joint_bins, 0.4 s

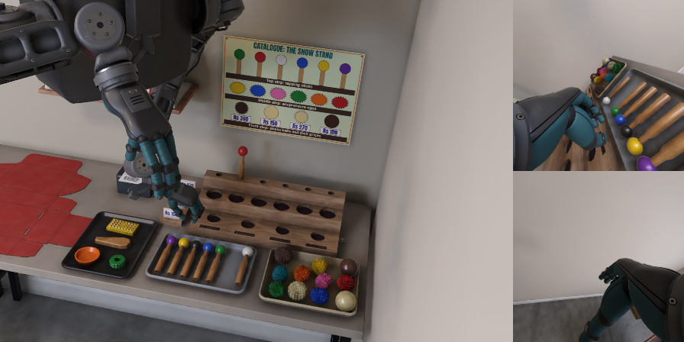R joints 94 68 -76 139 -110 89 -110, 422 -201 668, 0 0 -100, 100 0 0, 96, tips 15 -12 123, 21 106 124, 4 106 125, -13 107 122. L joints -54 17 -40 90 101 74 -62, -29 220 119, -4 31 -95, -83 -54 -14, 18, tips 15 -30 124, 24 -64 125, 6 -63 125, -10 -40 66. Torso joints 660. Base. Camera 1091 -641 1170, -60 60 -53, 68 73 7

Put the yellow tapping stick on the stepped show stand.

128 128 128 128 128 128 128 255 128 128 128 128 128 128 128 128 128 128 128 128 142 126 115 99 109 108 188 49 128 128 128 128 128 128 128 128 128 128 128 128 128 128 128 128
